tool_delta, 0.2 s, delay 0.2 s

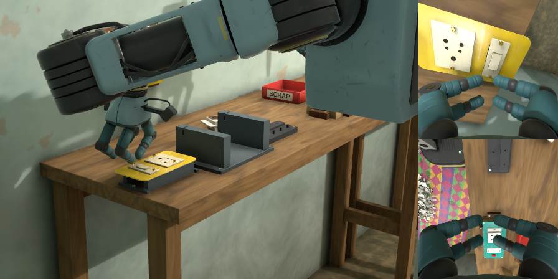R 263 291 1483, 0 100 0, -79 0 62, 14, tips 19 -15 109, 19 15 109, -19 15 109, -19 -15 110. L -153 399 1102, -11 99 3, -39 -2 -92, 13, tips 19 15 109, 19 -15 109, -19 -14 109, -19 15 109. Base. Camera 434, 0 31 95, 100 0 0

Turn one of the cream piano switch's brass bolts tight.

R500500500500500500499t500500500i500500500m500500500r500500500 L500502503498500490499i500500500m500500500r500500500 B500500500
